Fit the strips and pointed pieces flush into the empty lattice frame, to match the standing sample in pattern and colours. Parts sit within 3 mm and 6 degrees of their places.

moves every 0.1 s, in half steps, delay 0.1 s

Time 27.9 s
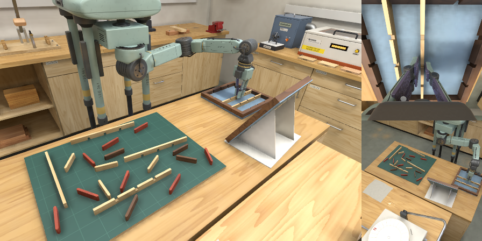C533 R583624512500600500436500577014e509578560

R492464491e499474496
R475458466e501472494
R458462437
R446478419
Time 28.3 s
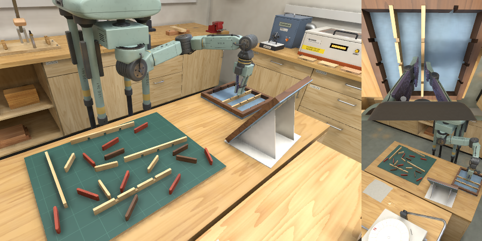C533 R581618509500600500436500577014e509574560

R439490412e510490488
R436498408e513488483
R438498410e518492478
R438500408e521492474
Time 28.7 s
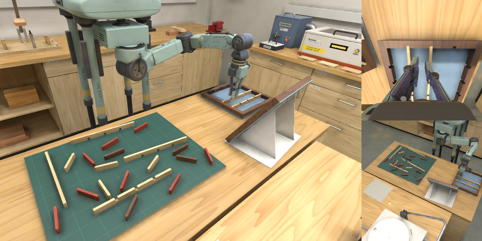C533 R569615491500600500436500577014e511571557

R436500408e526492467
R436500408e527488462
R438500410e529486458
R438500410e532486451
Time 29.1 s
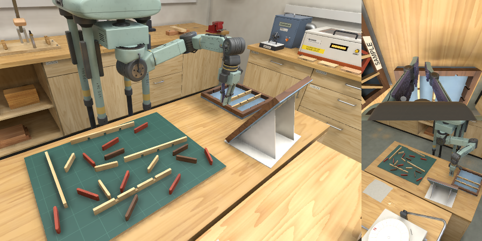C533 R556615471500600500436500577014e516569551

R438500410e532486445
R438500410500502500500e533486439
R436500408e532484433
R438500410e529484429
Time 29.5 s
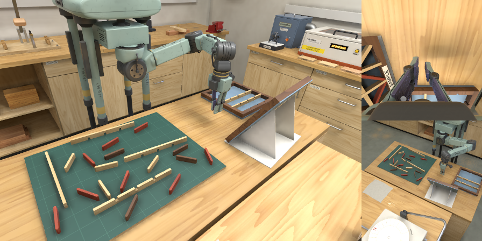C533 R543615452500600501436500577014e523566539

R438500410e528486423
R438500410e525486418
R438498410e521484415
R436500408e517486409
